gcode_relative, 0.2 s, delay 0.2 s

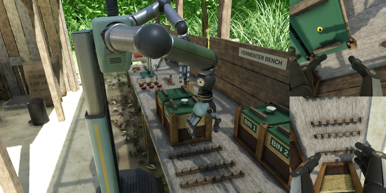R 414 -407 194, 0 -1 -100, -99 -10 0, 90, tips 0 -55 145, 23 53 146, 0 53 147, -23 53 147. L 463 124 270, 3 -1 -100, 31 95 0, 57, tips 0 38 145, 23 -102 129, 0 -37 147, -23 -102 129. Base. Camera 152 -1165 690, 2 93 -38, 99 -6 -8

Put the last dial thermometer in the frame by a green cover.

T1 G91 G1 X0.1 Y0.4 Z0.1 A0.0 B0.0 C0.0 S90.3
T2 G91 G1 X12.7 Y47.5 Z0.2 A0.1 B0.0 C0.2 S57.9
